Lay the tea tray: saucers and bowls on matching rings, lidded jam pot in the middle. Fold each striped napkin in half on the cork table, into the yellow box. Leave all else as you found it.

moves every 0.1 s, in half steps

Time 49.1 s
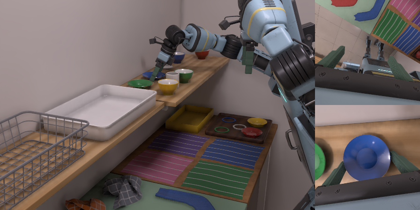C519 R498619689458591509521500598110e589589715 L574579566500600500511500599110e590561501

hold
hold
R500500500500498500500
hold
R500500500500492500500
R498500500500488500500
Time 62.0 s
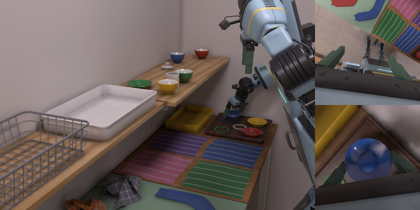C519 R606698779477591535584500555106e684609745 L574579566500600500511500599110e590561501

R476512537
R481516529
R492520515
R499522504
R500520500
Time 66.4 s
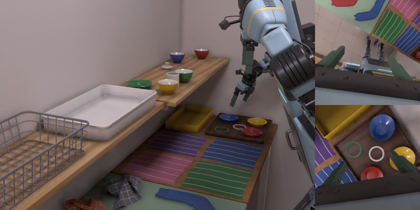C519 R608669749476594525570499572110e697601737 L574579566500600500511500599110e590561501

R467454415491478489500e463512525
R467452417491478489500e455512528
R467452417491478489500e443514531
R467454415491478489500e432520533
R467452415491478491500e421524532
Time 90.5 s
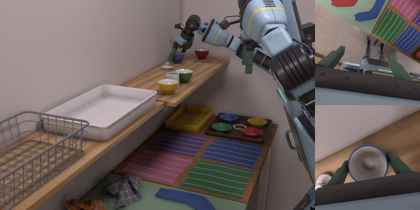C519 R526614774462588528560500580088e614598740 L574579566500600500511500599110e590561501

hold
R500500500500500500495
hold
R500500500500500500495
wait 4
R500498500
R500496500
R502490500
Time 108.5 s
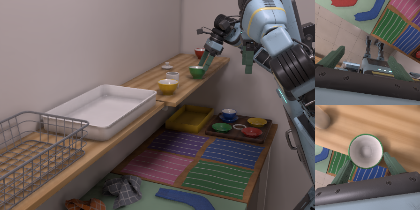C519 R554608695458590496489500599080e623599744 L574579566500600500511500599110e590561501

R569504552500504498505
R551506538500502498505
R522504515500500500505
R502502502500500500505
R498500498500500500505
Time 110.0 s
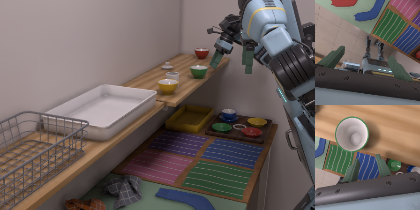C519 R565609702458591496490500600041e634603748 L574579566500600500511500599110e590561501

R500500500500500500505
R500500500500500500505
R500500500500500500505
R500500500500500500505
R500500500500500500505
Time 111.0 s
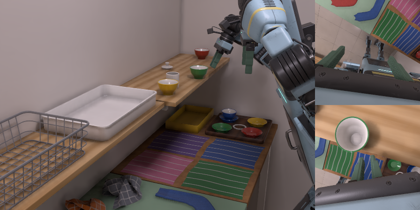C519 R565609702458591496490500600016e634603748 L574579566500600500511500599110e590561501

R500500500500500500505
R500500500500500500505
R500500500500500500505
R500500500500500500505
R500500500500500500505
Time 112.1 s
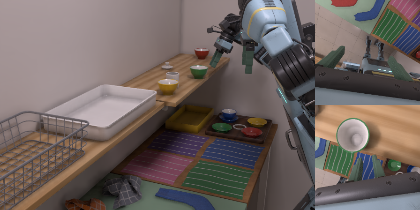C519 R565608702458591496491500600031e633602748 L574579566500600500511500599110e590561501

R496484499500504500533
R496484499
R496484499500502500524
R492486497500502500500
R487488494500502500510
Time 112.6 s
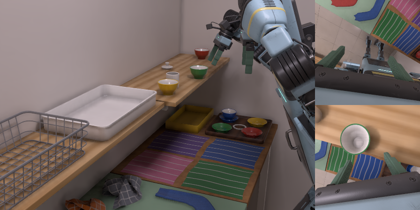C519 R563604702458591497494500600081e630600747 L574579566500600500511500599110e590561501

R480494488
R472500485500500500506
R467502482
R466502482500500500506
R466502482
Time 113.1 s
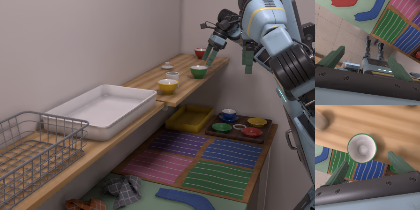C519 R556603698458591497494500600100e622598744 L574579566500600500511500599110e590561501

R468504484500500500503
R472508487
R476512489
R483518494
R490524497
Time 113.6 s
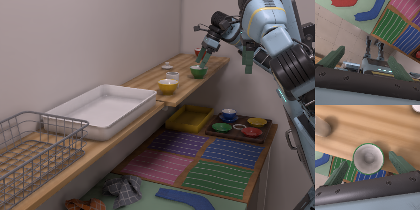C519 R549606694458591497494500600103e617598741 L574579566500600500511500599110e590561501

R492528499
R492528499
R494526501
R494524501
R496516499
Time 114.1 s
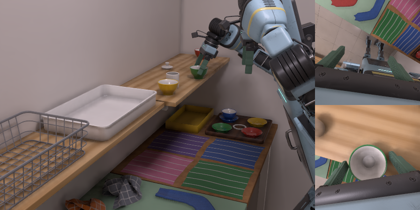C519 R547613694458591497494500600103e617601742 L574579566500600500511500599110e590561501

hold
hold
R500500502
hold
hold
R500500500500500500493
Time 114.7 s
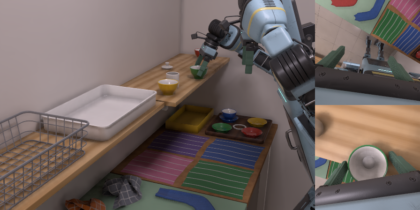C519 R546614694458591497494500600103e617602743 L574579566500600500511500599110e590561501

hold
R500500500500500500493
R500500500500500500493
hold
R500500500500500500493
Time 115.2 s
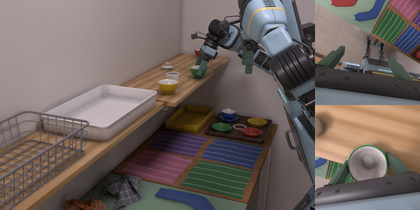C519 R546614694458591497494500600090e617602743 L574579566500600500511500599110e590561501

hold
R500500500500500500493
hold
R500500500500500500493
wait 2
R500498500
hold
R499492504e504490501
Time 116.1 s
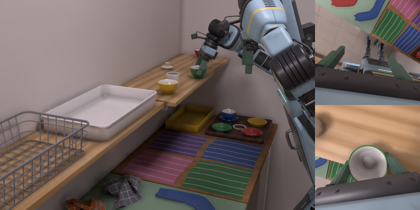C519 R546614694458591497494500600083e617602742 L574579566500600500511500599110e590561501

R499488508
R504488518
R510490531500502500500
R514494549
R520498560
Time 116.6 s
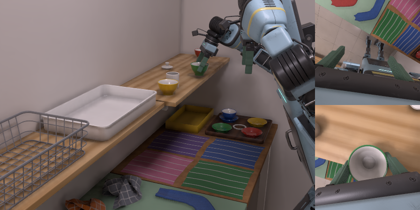C519 R548611701458591498495500600083e622601744 L574579566500600500511500599110e590561501

R522500564
R520498564
R520498564
R522500564
R522500564
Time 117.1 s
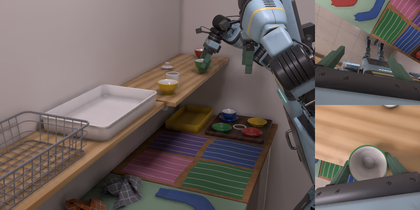C519 R554611719458591498495500600083e634605749 L574579566500600500511500599110e590561501

R522498564
R520498560
R517500552
R510500535
R506500517
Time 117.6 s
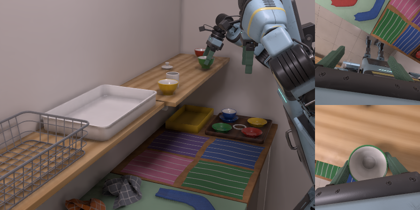C519 R559611733458591497494500600083e642607750 L574579566500600500511500599110e590561501

hold
hold
hold
R502498500
R506498499
R518498500
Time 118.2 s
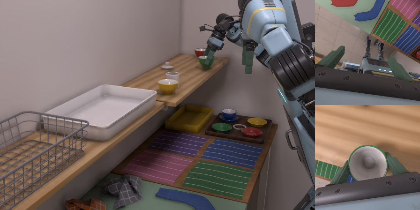C519 R560611734458591498495500600083e643607750 L574579566500600500511500599110e590561501

R534500500
R556498497
R572498497
R578498496
R580498496
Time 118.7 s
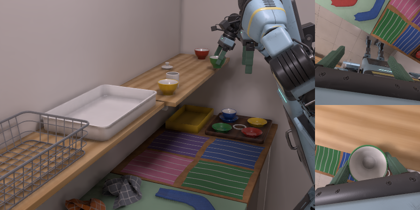C519 R576611733458591498495500600083e656610751 L574579566500600500511500599110e590561501

R578500496500498500500
R574506499e564520494
R563522502e561524490
R547538506e563530488
R532556510
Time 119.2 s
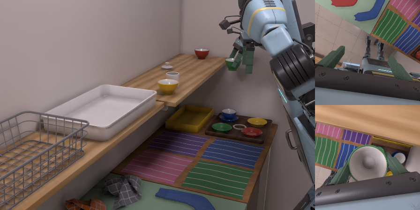C519 R594616733457590498494500600083e674616749 L574579566500600500511500599110e590561501

R522570513
R516574516
R514576516
R514578516e553522475
R516576516e547526476
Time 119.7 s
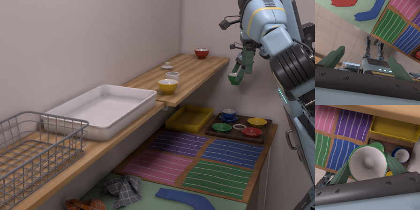C519 R599636737458591497494500600083e690622742 L574579566500600500511500599110e590561501

R516576516e543518474
R514576516e543510474
R514580514e531516478
R508572513e524514483
R503576512e522510485
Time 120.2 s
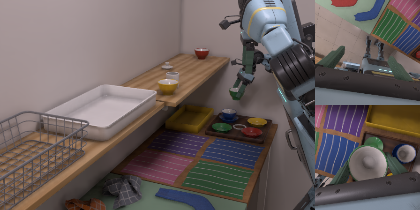C519 R602657741458591497494500600083e699626736 L574579566499600500511500599110e590561500

R499580508500502500500e515506490
R497580506e505506495
R495574507e500502500
R495578505e498504502
R495574505e493504505
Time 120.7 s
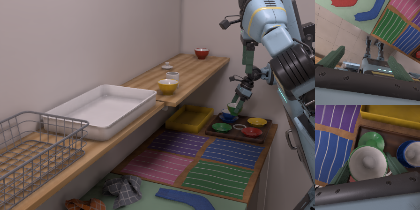C519 R601679743458591497494500600083e700627735 L574579566499600500511500599110e590561501

R497560504e493506505
R496540502
R498524500
R500508500
R500500500
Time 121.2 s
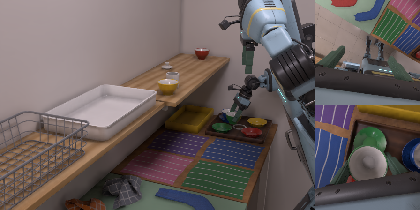C519 R600690744458591497494500600083e699628736 L574579566500600500511500599110e590561501

hold
hold
R496500500
R490502501
R474506503
R460508505
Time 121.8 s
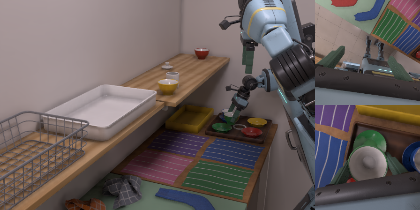C519 R596691744458591497494500600083e696627738 L574579566500600500511500599110e590561501

R454510506
R454512506502500500500e451498524
R460514505e458500519
R468516504
R484520502
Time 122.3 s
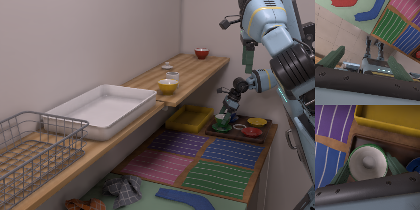C519 R586695745458591498494500600083e684626744 L574579566499600500511500599110e590561500

R496524500
R500518500
R500512500
R500510500
R500508500
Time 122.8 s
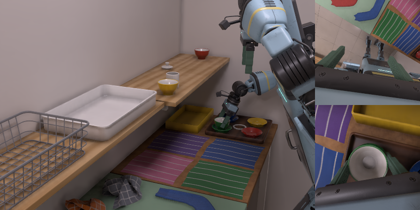C519 R585699746458591498494500600083e682625745 L574579566500600500511500599110e590561500

R502506500e496494502
Re496490502
hold
hold
R500502500
hold
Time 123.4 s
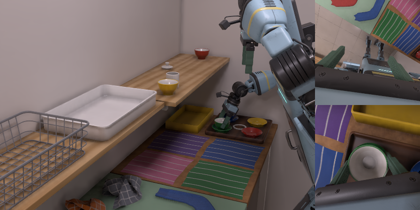C519 R586700746458591498494500600083e681624746 L574579566500600500511500599110e590561501

R500500500500500500521
hold
hold
hold
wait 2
R500498500
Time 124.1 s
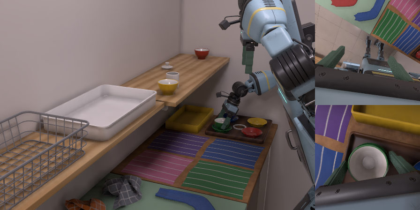C519 R586700745458591498494500600104e681624746 L574579566500600500511500599110e590561501

R502494500
R506480501
R510468501
R514460496
R517454492
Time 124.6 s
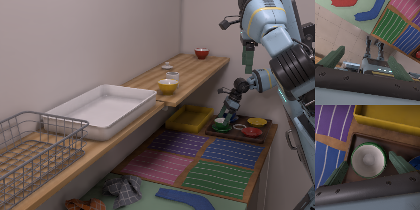C519 R588693745458591498494500600104e685624744 L574579566500600500511500599110e590561501

R524442479500502496500
R532434466499504492500e530502484
R537428455501504490500e526506485
R536424449501502490500
R524422447499502490500
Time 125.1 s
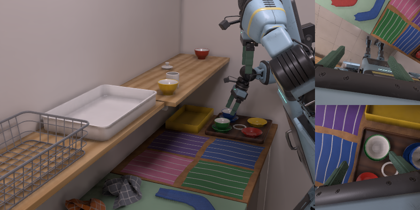C519 R596675736464593499497499600104e693624740 L574579566500600500511500599110e590561501

R507424447499500490500
R491422445501498490500
R481422442501498490500e436488534
R478422440499498492500e419488530
R477422442499496492500
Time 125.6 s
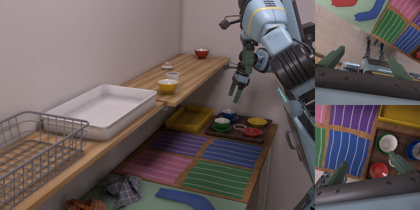C519 R595655722471596500496499600104e680621747 L574579566499600500511500599110e590561500

R477424442499496490500
R476424440499496492500
R472428435500494496500
R467432432500492500500
R465436430499492504500
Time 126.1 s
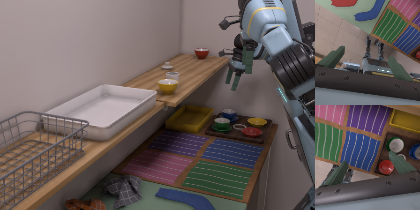C519 R587633704476597498491500600104e653610751 L574579566500600500511500599110e590561500

R465438430499490506500
R463436430499490506500
R463438430499490506500
R463438428499490506500
R463438428499490506500e427444463
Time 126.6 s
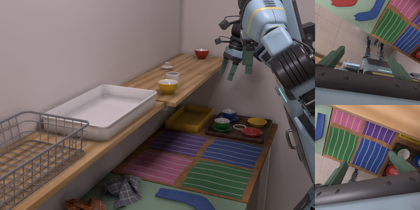C519 R577615684471596495482499598104e629596746 L574579566500600500511500599110e590561500

R459444429499490506500
R453450429497490506500
R443462431497488504500
R433476430499488504500
R428482428499488506500
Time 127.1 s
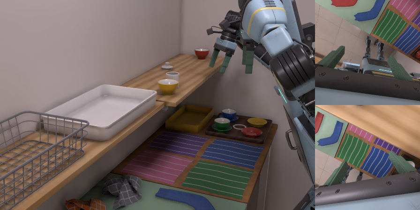C519 R562603665468594491472500596104e609585733 L574579566500600500511500599110e590561501

R428482428497488506500e447474446
R429482430497490506500e451476444
R431480430499490506500
R429482430499488506500
R429484432499488504500
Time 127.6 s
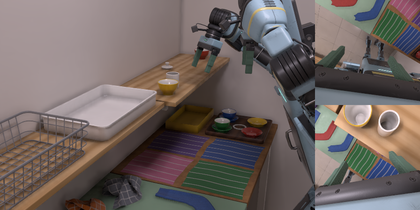C519 R543598645464592486462500592104e594579716 L574579566500600500511500599110e590561501

R433490446499490504500
R436496460499492504500
R440502475499494504500
R444506487499496504500
R446508491
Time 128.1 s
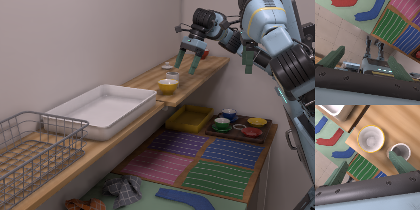C519 R526597635463591482455500589104e585579702 L574579566500600500511500599110e590561501

R447510493498498502500
R449510492498496502500
R455508492
R471504496500498502500
R488502498
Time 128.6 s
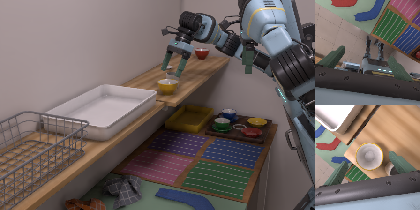C519 R513599633463591480453500588104e581581695 L574579566500600500511500599110e590561501

R496500500
hold
hold
R498504498
R496508499500500500496
R494518497
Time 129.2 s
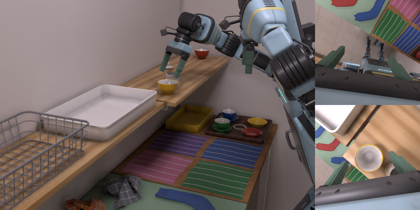C519 R512600633463591480453499588100e581582695 L574579566500600500511500599110e590561501

R489526493
R489530493
R492530497
R496530499
R498530500498500500500
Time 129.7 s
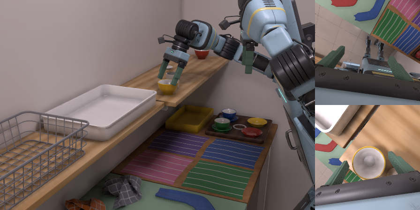C519 R510608632463591480453500588100e579586695 L574579566500600500511500599110e590561501

R500530500
R500528500
R500520500
R500510500
R500504500
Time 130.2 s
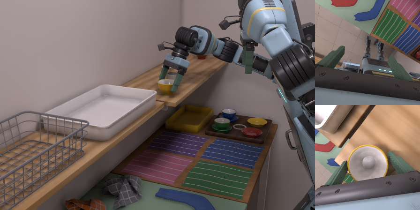C519 R510614632462590480453500588100e579589698 L574579566500600500511500599110e590561501

hold
hold
hold
R500500500500500500493
hold
R500500500500500500493
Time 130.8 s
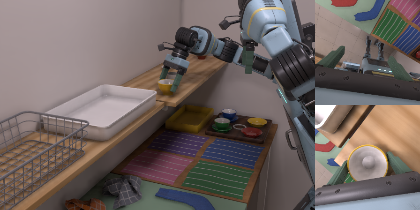C519 R510614632462590480453500588091e579589698 L574579566500600500511500599110e590561501

R500500500500500500493
R500500500500500500493
R500500500500500500493
hold
R500500500500500500493
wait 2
R500498500
hold
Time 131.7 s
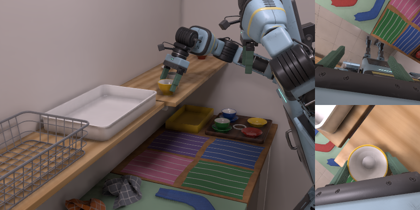C519 R510614632462590480453500588085e579589698 L574579566500600500511500599110e590561501

R498492500
R494486501
R482486504500502498500
R469490512500504498500
R450494522500506500500
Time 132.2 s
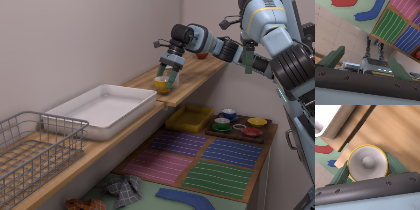C519 R505611634463591480454501589085e578588695 L574579566500600500511500599110e590561501

R437498528502510502500
R432500533502512502500
R432500535500512502500
R441500544500512502500
R454500554500514502500
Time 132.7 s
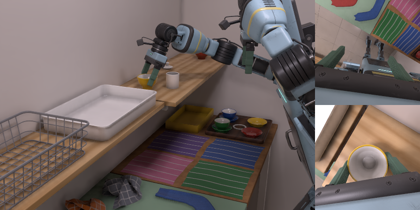C519 R488611644461591485464500593085e575588684 L574579566500600500511500599110e590561501

R470498566500514502500
R483500573500514500500
R499500575500516500500
R513500573500516500500
R527498571500514500500
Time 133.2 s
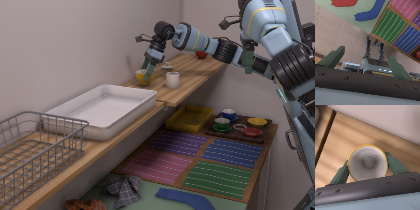C519 R487611664459591491478500598085e577589691 L574579566500600500511500599110e590561501

R535498570500514500500
R539498568500516500500
R542500563500516498500e535498568
R550500558500514498500e540496565
R553498554500512498500
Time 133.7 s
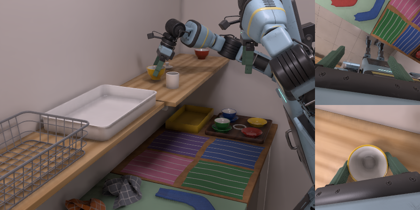C519 R499611682458591497492500600085e586589711 L574579566500600500511500599110e590561500

R555500554500512498500
R555496554500514500500
R557500553500514500500
R557500553500514498500
R555500554500512498500
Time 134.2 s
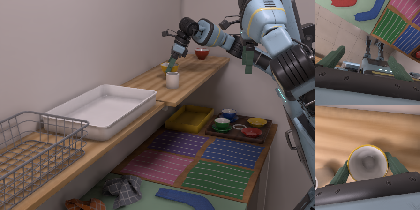C519 R515611696458591502505500600085e599591727 L574579566500600500511500599110e590561501

R555500554500512500500
R555498554500514500500
R557498553500514500500
R555498556500514498500
R553500556500514498500e552508532
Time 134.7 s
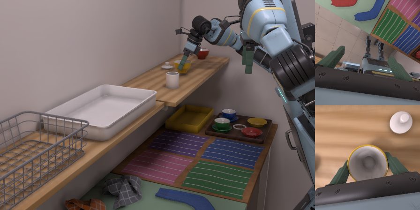C519 R529611710458591507517500599085e613594738 L574579566500600500511500599110e590561501

R553500556502514500500e554506529
R555498556502514500500
R555500556500514498500
R553498556500512500500
R553498556500512500500
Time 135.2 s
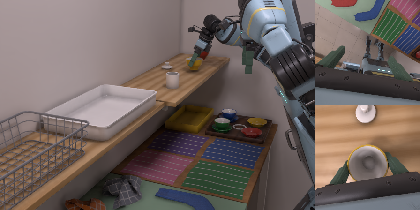C519 R545611726460590513530500595085e628597746 L574579566500600500511500599110e590561500

R555498556500514500500
R555500556500514498500
R553500554500514498500
R551500552500514500500
R544498545500512500500
